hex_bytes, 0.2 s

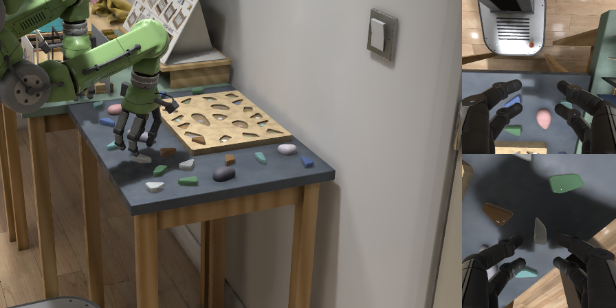R -197 715 1599, -15 99 8, -45 0 -89, 40, tips 18 -28 147, 18 28 147, -18 28 147, -18 -28 147. L -365 677 1832, 1 100 1, -40 0 92, 47, tips 18 32 147, 18 -31 147, -18 -31 147, -18 31 147. Base. Camera 757, 1 42 91, 100 -2 0

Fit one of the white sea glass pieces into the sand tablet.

7E783081D8007FA7F9AD8800800800800800800800800800800800800800800800800800800A06800800800800800800800800800800800800800800800
